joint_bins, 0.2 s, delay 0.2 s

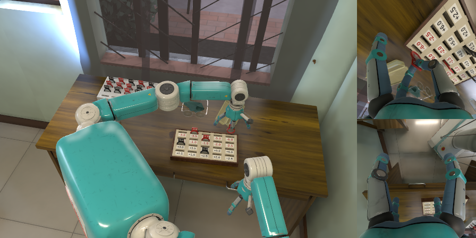R joints 75 71 -42 119 103 -108 -23, 397 -278 181, 0 0 -100, 0 100 0, 126, tips 0 -73 123, 72 0 123, 0 72 123, -72 0 123. L joints 101 13 -77 27 -84 92 -95, 623 72 106, 0 0 -100, -63 -78 0, 0, tips 0 6 123, 75 0 122, 0 -6 123, -75 0 122. Torso joints 302. Base. Camera -80 -592 1197, 35 56 -75, 85 -53 0

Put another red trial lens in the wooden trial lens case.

128 128 128 128 128 128 128 255 128 128 128 128 128 128 128 128 128 128 128 128 128 128 128 128 128 128 128 0 128 128 128 128 128 128 128 128 128 128 128 128 128 128 128 128
